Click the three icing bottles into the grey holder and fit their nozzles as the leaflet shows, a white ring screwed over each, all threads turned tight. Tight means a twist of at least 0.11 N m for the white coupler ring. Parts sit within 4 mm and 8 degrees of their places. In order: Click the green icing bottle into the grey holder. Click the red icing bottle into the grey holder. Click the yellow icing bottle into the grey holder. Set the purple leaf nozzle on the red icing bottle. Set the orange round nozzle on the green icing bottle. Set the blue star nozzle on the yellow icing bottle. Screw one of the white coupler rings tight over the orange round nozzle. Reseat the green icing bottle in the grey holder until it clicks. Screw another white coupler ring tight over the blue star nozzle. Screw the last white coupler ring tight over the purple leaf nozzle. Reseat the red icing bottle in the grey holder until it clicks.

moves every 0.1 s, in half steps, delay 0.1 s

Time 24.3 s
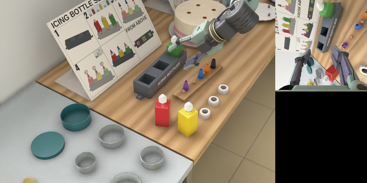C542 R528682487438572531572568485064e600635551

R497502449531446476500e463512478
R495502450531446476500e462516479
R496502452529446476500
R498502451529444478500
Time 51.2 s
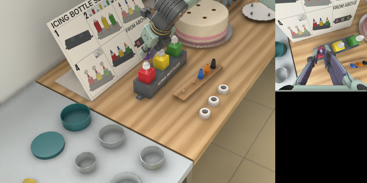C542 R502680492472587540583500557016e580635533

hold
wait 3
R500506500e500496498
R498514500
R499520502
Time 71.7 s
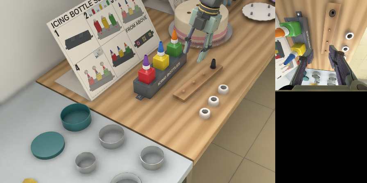C542 R544691501477597490581514444048e620659566

R584540456517446479500
R576544460513448480500
R564542467510456481500e479490489
R542538477507472486500e490474494
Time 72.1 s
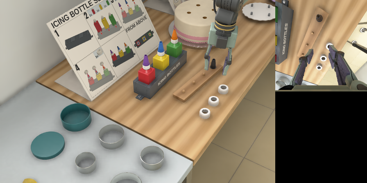C542 R561700492493600498598506480048e616659565

R522526488502486493500e499478496
R509514496e501492498
R502504500500500498500e500498500
Re498498499
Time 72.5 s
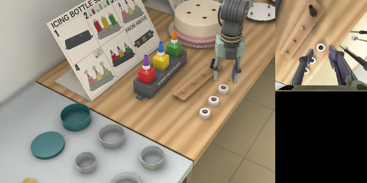C542 R567706489500600500600500494048e615655564

hold
hold
R498512500
R498528500
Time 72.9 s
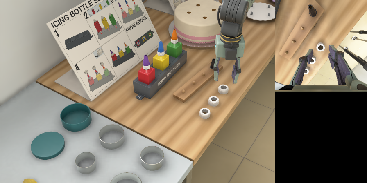C542 R567706489500600500600500494048e615655564

R500544500
R500550500
R500544498
R500532498
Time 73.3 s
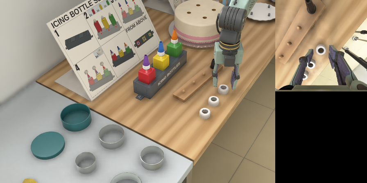C542 R566714489501600500600499494048e615659564

R500518500e502502501
hold
hold
R500500500500500500478
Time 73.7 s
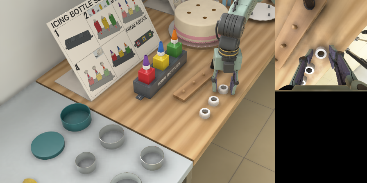C542 R566718489500600500600500494048e615661565

R500500500
hold
hold
hold
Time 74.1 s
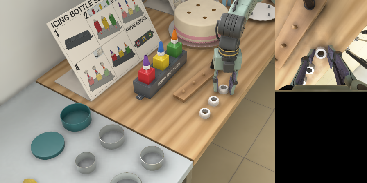C542 R566718489500600500600500494036e615661565

hold
hold
R500500500500500500492
hold
hold
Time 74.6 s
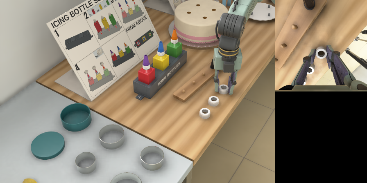C542 R566718489500600500600500494032e615661565

hold
hold
R500488502
R500472508500496500500
R497452528500482500500
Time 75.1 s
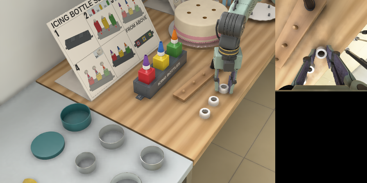C542 R566716489500600500600500495032e616660565

R494440551500464500500
R490438575500448500500
R488444590500442500500e566476514
R479446594500436500500e562458509
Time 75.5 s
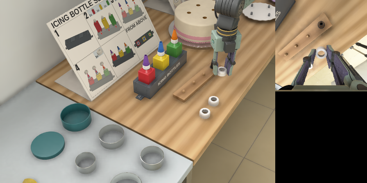C542 R565703503500600500596500527032e626657568

R469444590502430500500e546442501
R456446579502428500500e517454496
R446446570502428500500e498452490
R434446558500428500500e474462486
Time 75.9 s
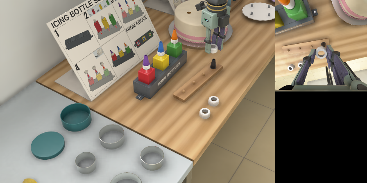C542 R558693519501600500576500566032e632649568

R423444547500430502500e458462482
R411446533500432502500e442458474
R407450524502436501500e429470471
R409458517502442501500e422488470
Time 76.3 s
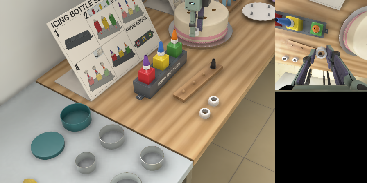C542 R542682528501600499535500594032e624641564

R416468511500446502500e427498471
R444488506500462502500
R472502503502476501500
R490508501
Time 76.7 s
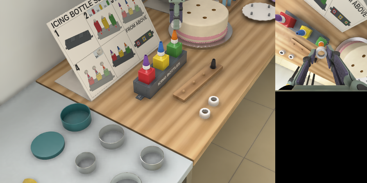C542 R527677531501600500502500600032e609640558

R496504499
hold
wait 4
R500510498
R500522498
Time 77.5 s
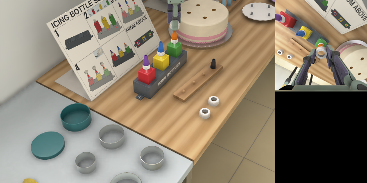C542 R527677530500600501500499600032e609640558

R500538498
R500546500e506520509
R500544500498500500500e504518507
R500536500
